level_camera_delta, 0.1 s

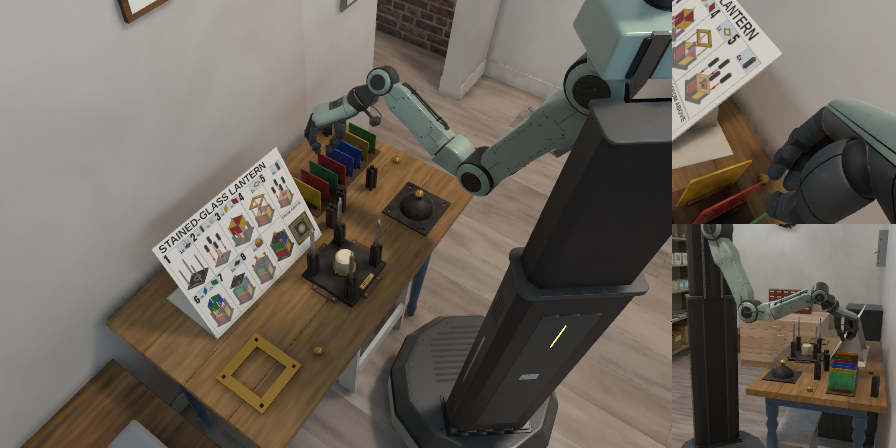R -29 1098 1127, -14 99 -5, -99 -14 2, 12, tips 19 41 149, 31 72 150, 8 72 150, -13 48 79. Base. Camera 1285, 0 79 61, 100 -1 0

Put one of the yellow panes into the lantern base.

R491511492503483502499t500500500i500500500m500500500r500500500
